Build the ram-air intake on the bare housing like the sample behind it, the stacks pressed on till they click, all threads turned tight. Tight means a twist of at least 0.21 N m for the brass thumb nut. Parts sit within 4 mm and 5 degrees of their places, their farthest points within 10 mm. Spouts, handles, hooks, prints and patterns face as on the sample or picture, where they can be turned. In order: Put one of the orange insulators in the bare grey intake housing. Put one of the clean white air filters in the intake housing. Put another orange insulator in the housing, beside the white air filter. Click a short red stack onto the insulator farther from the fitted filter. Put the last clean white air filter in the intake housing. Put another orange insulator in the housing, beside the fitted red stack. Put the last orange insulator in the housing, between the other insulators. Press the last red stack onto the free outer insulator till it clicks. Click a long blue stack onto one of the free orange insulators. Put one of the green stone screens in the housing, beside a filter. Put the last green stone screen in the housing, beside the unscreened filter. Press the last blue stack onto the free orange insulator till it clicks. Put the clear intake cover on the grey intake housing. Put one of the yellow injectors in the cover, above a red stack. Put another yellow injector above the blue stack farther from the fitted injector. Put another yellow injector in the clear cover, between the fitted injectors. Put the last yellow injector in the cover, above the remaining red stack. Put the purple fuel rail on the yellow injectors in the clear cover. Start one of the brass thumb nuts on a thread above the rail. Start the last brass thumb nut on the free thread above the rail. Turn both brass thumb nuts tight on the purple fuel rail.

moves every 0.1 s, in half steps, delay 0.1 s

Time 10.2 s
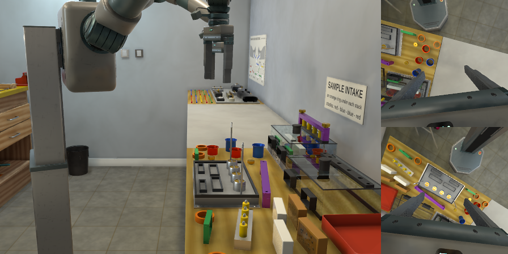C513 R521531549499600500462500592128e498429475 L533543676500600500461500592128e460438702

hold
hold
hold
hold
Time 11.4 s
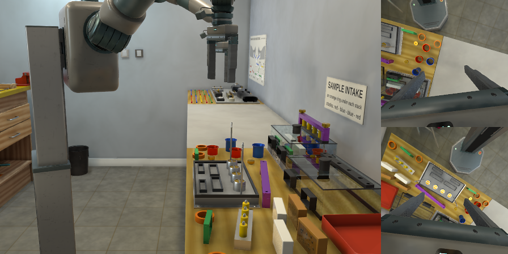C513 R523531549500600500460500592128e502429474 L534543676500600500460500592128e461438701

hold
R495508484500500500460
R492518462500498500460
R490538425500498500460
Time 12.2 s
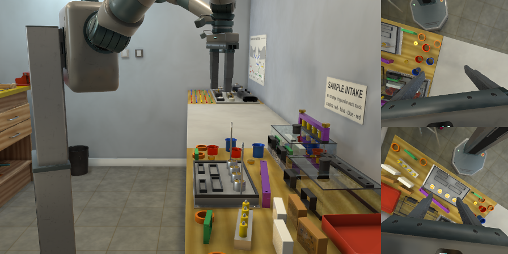C513 R522539534499600501460499591076e496441458 L534543676500600500460500592128e461438701

R487552406e448642408
R490540428497498499500e454598439
R491534442e457544463
R492532443497498499500e455486481
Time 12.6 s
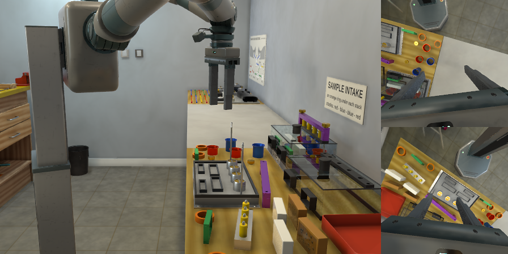C513 R521548517500600501458499591076e486465440 L534543675500600500460500592128e461438701

R489536431497498499500e447432496
R488544410e440392510
R487552394500498500500e439400513
R487562376499496498500e441424507
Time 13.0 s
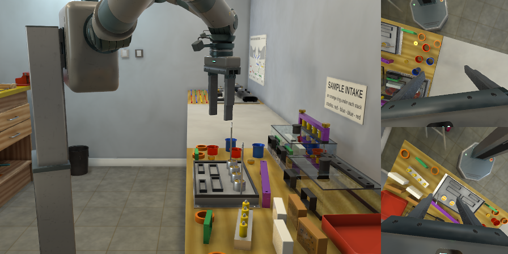C513 R520555507500600500457499590076e478458439 L534543676500600500460500592128e461438701

R486572359
R485578348499496498500
R482582343
R481582341497496499500
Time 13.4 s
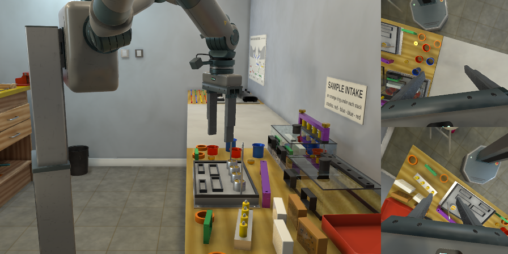C513 R518566486500600501455499589076e468447439 L534543676500600500460500592128e461438701

R481584341497496499500
R482584343497496499500
R483586344497496499500
R483590347497496499500
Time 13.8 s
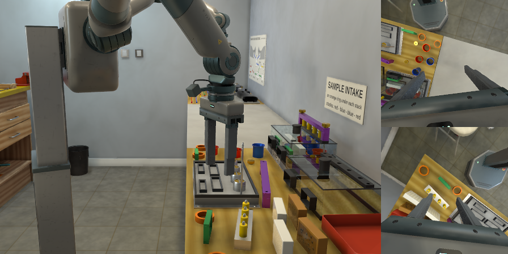C513 R516580461500600501453499588076e464448437 L534543676500600500460500592128e461438701

R484596349497496499500
R487608368497496499500
R487620392
R492612429
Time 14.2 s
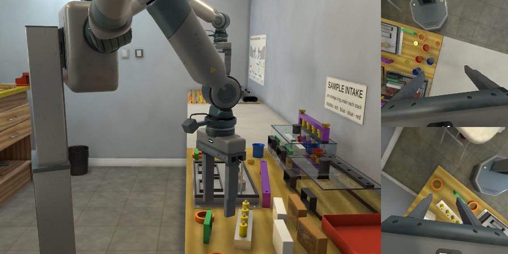C513 R514595437500600501451499587076e465458434 L534543676500600500460500592128e461438701

R494590461
R496558486
hold
R496510500
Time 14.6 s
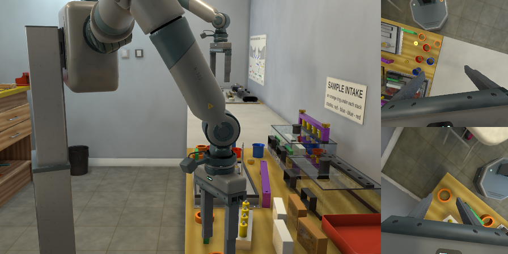C513 R513612428500600500451500587076e470471432 L534543676500600500460500592128e461438701

hold
hold
hold
hold
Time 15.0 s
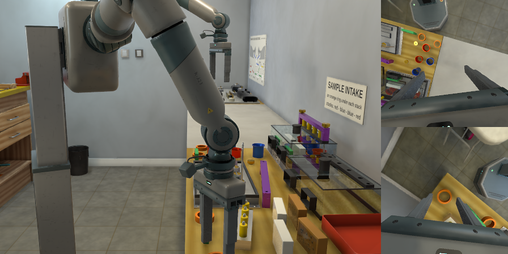C513 R513613428500600500451500587076e470471432 L534543676500600500460500592128e461438701

hold
hold
R495494503
hold
hold
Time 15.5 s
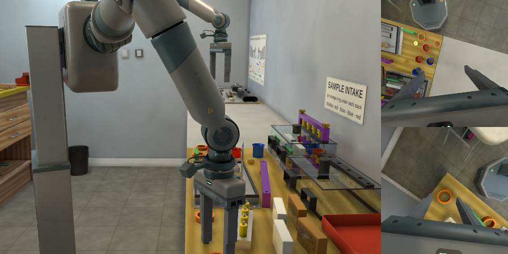C513 R513613428500600500451500587076e470471432 L534543676500600500460500592128e461438701

hold
R500514500
R501530502500498500500
R501544502
R499546503
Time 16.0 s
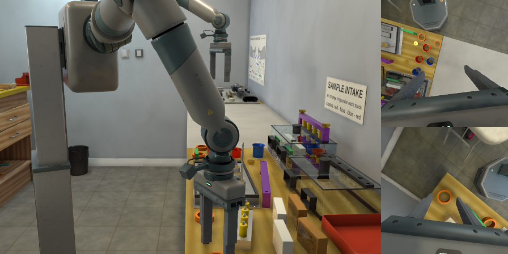C513 R513614428500600500451500587076e471472432 L534543676500600500460500592128e461438701

R498534501
hold
hold
hold
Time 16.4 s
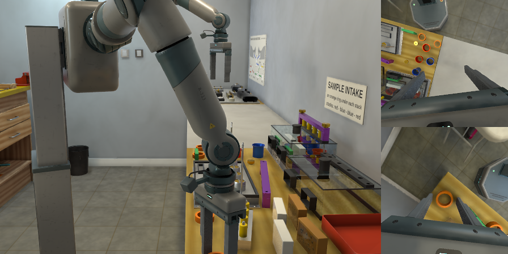C513 R513621428500600500450500587076e473477432 L534543676500600500460500592128e461438701

hold
hold
R498498501500500500460
R498498501500500500460
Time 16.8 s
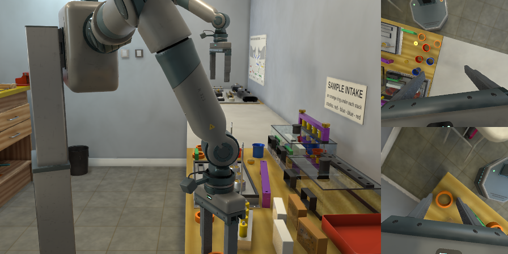C513 R513621428500600500450500587076e473478432 L534543676500600500460500592128e461438701

R498498501500500500460
R498498501500500500490
R498498501500500500490
R498498501500500500490
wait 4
R497480502
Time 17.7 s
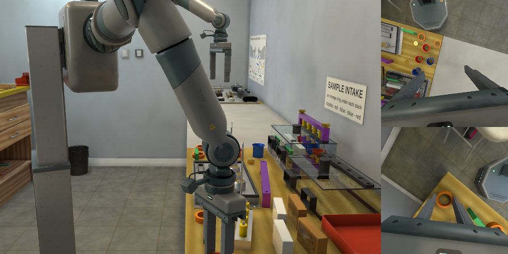C513 R513621428500600500450500587051e474478432 L534543676500600500460500592128e461438701

R499458506
R501418516499496498500
R504386533502490499500
R511366557502480499500
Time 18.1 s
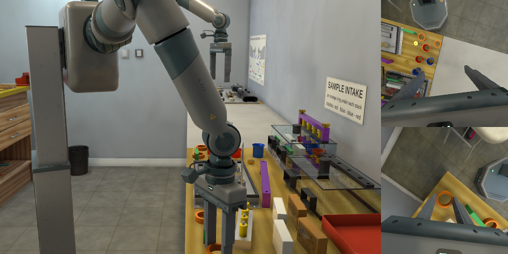C513 R514614429500600500449500586051e472474432 L534543676500600500460500592128e461438701

R518362584502474499500
R523372606500466500500
R527384620500460500500
R531398633500456500500
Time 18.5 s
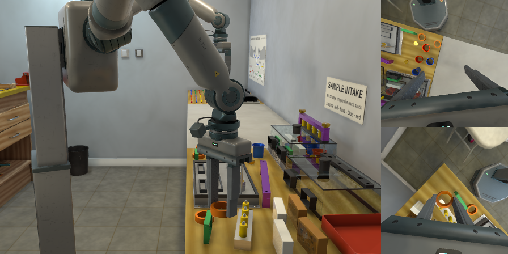C513 R517593442501600500437501578051e466459434 L533543676500600500460500592128e461438701

R533408640500454500500
R534420649501452502500
R535428654501450502500
R537436657500448500500
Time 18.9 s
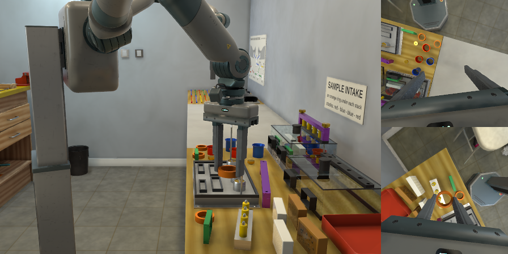C513 R523578464500600499419500559051e465453436 L534543676500600500460500592128e461438701

R537440657502448499500
R538440659502448499500e567608493
R537442657502450499500e578650495
R533452643502454499500
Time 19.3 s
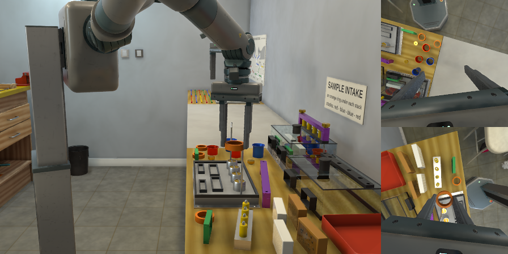C513 R529569490500600500406500533051e473463435 L534543676500600500460500592128e461438701

R528460625502460499500
R525476612500464500500e596722545
R524518601500468500500e590706563
R521568591500470500500e577680572
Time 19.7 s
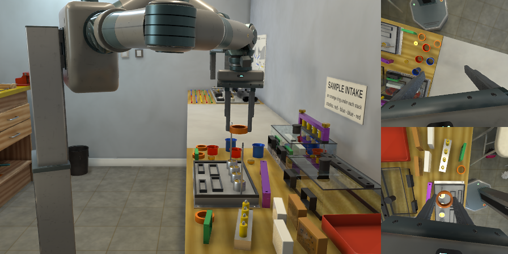C513 R535564511500600500400500510051e490500439 L534543676500600500460500592128e461438701

R514616567
R506646539499488498500
R501658516
R496652505
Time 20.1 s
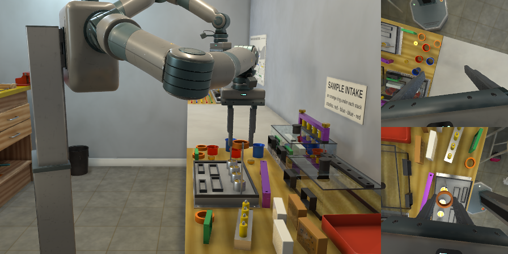C513 R538581519499600500400499501051e495516445 L534543676500600500460500592128e461438701

R496624500
R496592500
R497554499
hold
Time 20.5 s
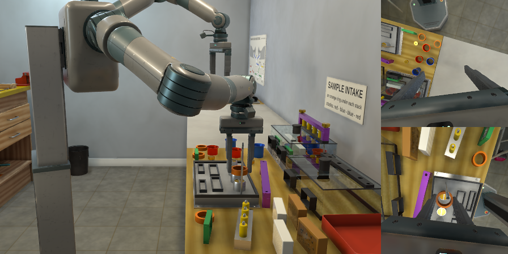C513 R537602520500600500400500500051e493526447 L534543676500600500460500592128e461438701

hold
hold
hold
hold
hold
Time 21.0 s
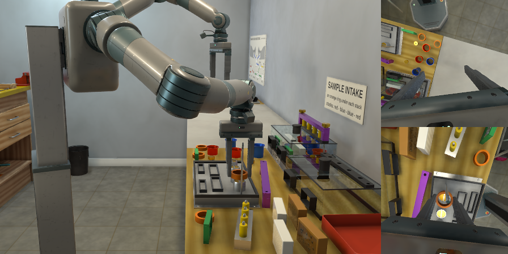C513 R537603519500600500400500500051e493527447 L534543676500600500460500592128e461438701

R498506501
R500514500
R500522500
R500526500
R498530501
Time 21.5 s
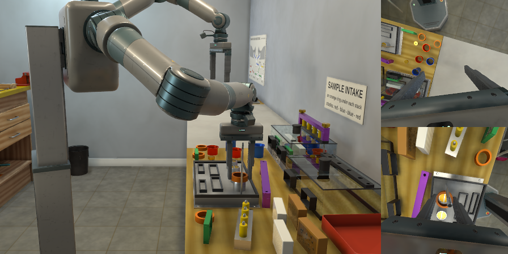C513 R538606519500600500400500500051e493528448 L534543676500600500460500592128e461438701

R497534502
R497536502
R497534502
R497522499
